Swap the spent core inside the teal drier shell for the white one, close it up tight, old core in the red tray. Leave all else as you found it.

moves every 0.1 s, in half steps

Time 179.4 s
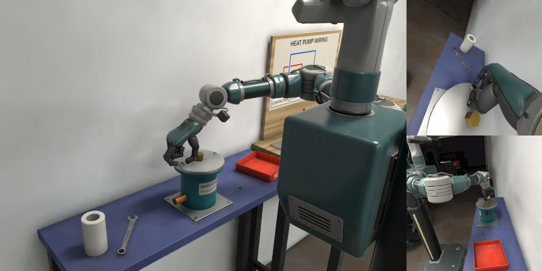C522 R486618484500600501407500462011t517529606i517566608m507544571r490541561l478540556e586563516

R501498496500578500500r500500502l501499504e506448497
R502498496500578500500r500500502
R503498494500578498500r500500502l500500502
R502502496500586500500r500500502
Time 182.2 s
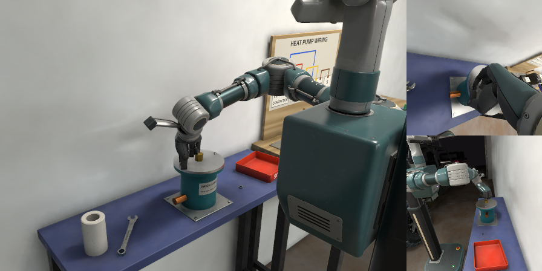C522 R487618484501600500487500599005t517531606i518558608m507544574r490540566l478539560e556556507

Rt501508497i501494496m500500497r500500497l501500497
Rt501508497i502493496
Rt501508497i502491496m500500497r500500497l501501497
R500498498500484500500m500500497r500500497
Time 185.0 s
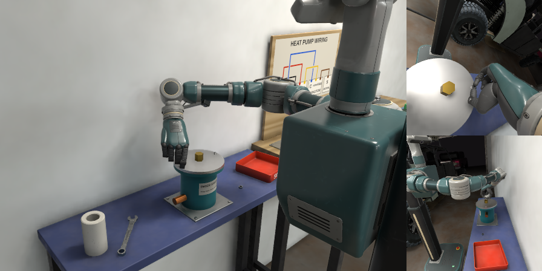C522 R486618483499600500519500402002t518534605i518558608m507545563r490543556l478542550e558571508

R504496499500510500500t500501500i500499500
R504496501498534500500t500499500i500501500
R502496500498562500500t500498500i500502500e558500521
R502498500498586500500t500497500i500502499
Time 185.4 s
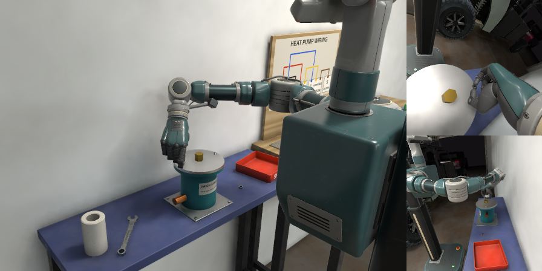C522 R486617484500600499490499401005t518533605i518560609m507545563r490543556l478542550e564571511

R500498498500600500500t500497500i500502499e589492526
R500500498500606500500t500496500i499505499m500499504r500498502l500499501
R500498498500606502500t500498501i499505500m500499506r500498506l501498505e582472519
R500500498498598502500i500503500m500500506r500500505l500498504e569462513
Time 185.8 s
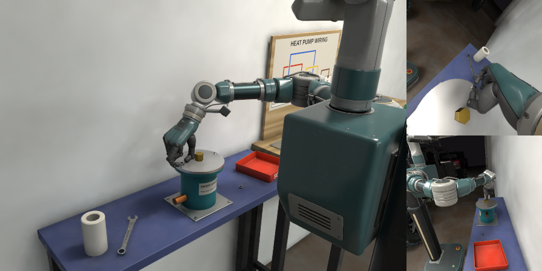C522 R486618484499600500427499432011t518529606i517566608m507544568r490541560l478540554e581568516

R501496496499588504500m499500506r500500503l501499505e552452507
R499494496499580504500i500499500m499500505r500500502l501499504
R501500494500576502500r500500502l501499504e514454498
R501502496498574500500m500500502r500500502l500500502
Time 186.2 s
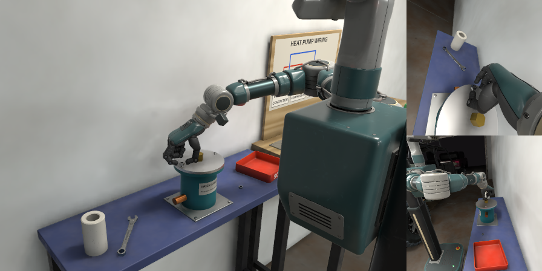C522 R486618484497600500402497480011t518529607i517565608m506544573r490541563l479539559e588559516

R501498496500576500500r500500502l500500501e492474497
R501496496500582500500r500500502l500500501
R501500496502586500500
R500500498502594500500r500499501e440502492
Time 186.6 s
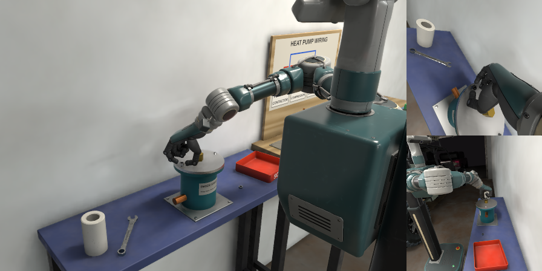C522 R487617484497600502407497536010t518529607i517565608m506543574r490541565l478539560e584556516

R500500498502602500500r500499501e419496486
R499498496502606500500
R499500496502608500500e397498471
R501502496502608498500
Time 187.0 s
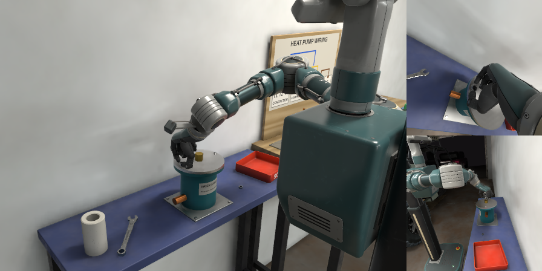C522 R486617484497600504454495589010t518529607i517565608m506543574r490540566l478539560e567556512

R502502496504602497500e401492457
R502500496502568496500e434486467
R501498496502530498500
R502500498
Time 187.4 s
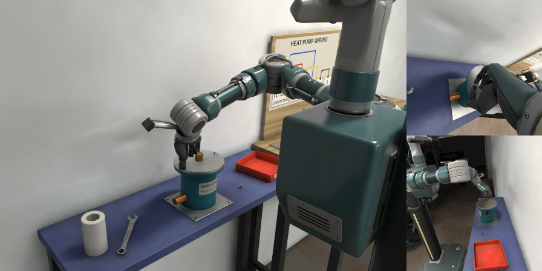C522 R487617484500600506491494599010t518529607i517565608m506543574r490540566l478539560e554554506

hold
hold
Rt500505500i501495500
hold
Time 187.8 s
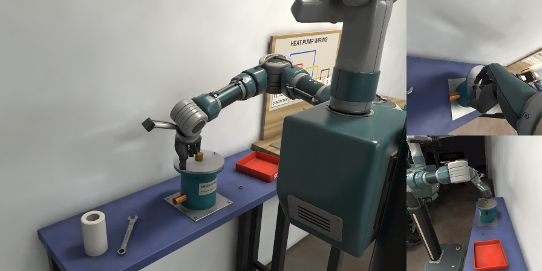C522 R487618484500600505491495599007t518532607i518563608m506543574r490540566l478539560e554554505

Ri501495500
Rt500501500i500495500
Rt500496500i500495500
Rt500497499i500499499
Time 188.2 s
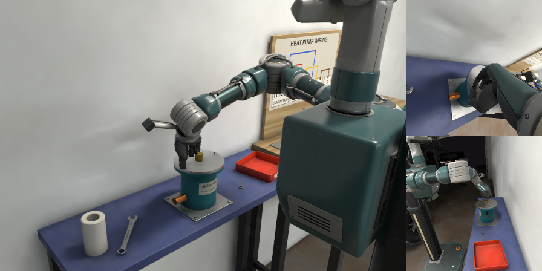C522 R487618484500600505491495599005t518532607i518558609m506543574r490540566l478539560e554554506

Rt500501499i500498498r500500499l500500499
Rt500505498i501496497m500500497r500500497l501500497
hold
Rt500504498i501495498m500500497r500500497l501501497
R501498496500480500500t500503499m500500497r500500497l501501497
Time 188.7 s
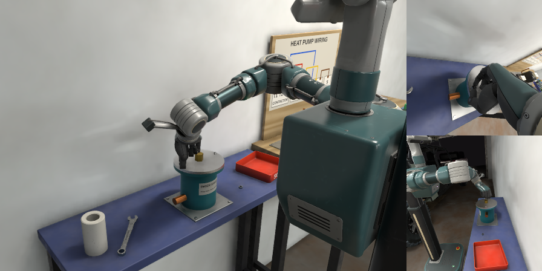C522 R487618484500600505491495599002t518534606i519558607m506544571r490540563l479539557e554554506

R501498496500446500500m500500497r500500497e546486520
R500500498498414502500m500500497r500500497l500500498
R500500498498392502500m500500497r500501497l500500498e604492537
R500500498500382502500m500500497l500500498
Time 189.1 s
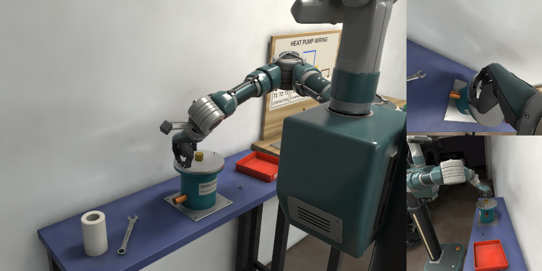C522 R486617484497600504444495582002t518534606i519558608m506544567r490540559l479540554e567552511

R500500498500378502500e614502527
R501500496500388502500m500500497r500501498l500501499e595492516
R501500496500406502500
R501500496500420502500
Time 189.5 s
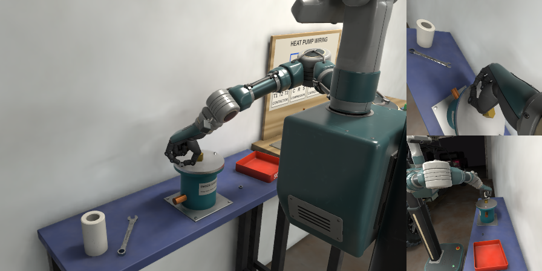C522 R486617484495600502402495521002t518534606i518558608m506544563r490541557l479541552e585550515

R500500498498428502500m500501499r499501499l500501499
R500500500498432502500
R498500500500436502500r499502499
R498500500500436500500e499556508
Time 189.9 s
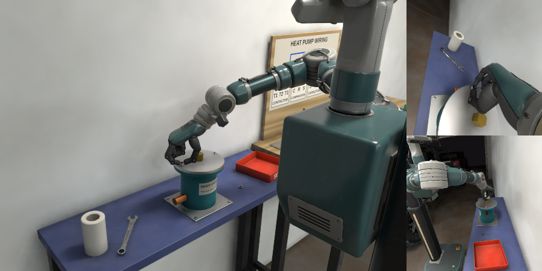C522 R486617484495600499404495473003t518534606i518558608m506545562r490542556l478542551e588551515

R498502500500428500500r500501500e491592509
R498502498500416500500
R500502498500406500500e446588495
R501504496500394500500
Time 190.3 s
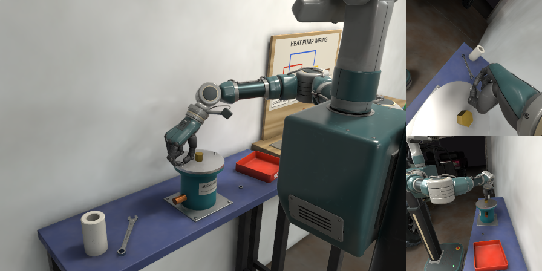C522 R486617483496600497432495426003t518534606i519558608m506545562r490543556l478542551e583567516

R501504496498384500500
R501502496498378498500e382512465
R501502496500386498500e384488461
R502500496500424498500
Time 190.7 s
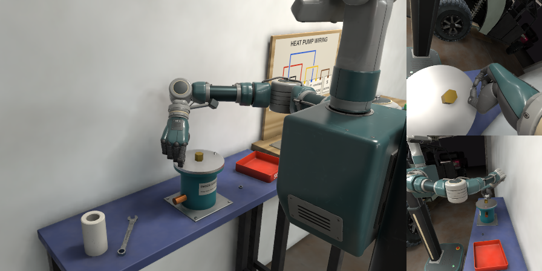C522 R486617483499600494505494400003t518534606i519558608m506545562r490543556l478542551e562571510

hold
R502500498500492498500
hold
hold
